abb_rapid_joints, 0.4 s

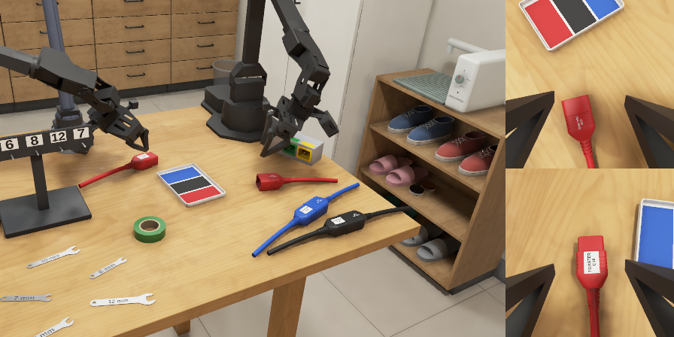R joints 72 33 78 27 45 130, 176 106 68, -17 51 -84, 95 30 -1, 60. L joints 7 3 116 25 74 55, 351 350 98, -22 -37 -90, -85 53 -1, 60. Camera 1174 -227 619, -72 48 -50, 51 86 8
T_ROB_R: MoveAbsJ [72.3,33.3,77.6,26.8,44.7,129.9], vmax, fine, tool0;
T_ROB_R: g_MoveTo 60.0;
T_ROB_L: MoveAbsJ [7.3,2.9,115.5,24.6,73.9,55.4], vmax, fine, tool0;
T_ROB_L: g_MoveTo 60.1;

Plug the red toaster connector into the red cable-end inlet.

T_ROB_R: MoveAbsJ [72.5,36.4,72.9,26.0,46.5,130.3], vmax, fine, tool0;
T_ROB_L: MoveAbsJ [-0.4,5.4,118.5,30.6,67.7,57.6], vmax, fine, tool0;
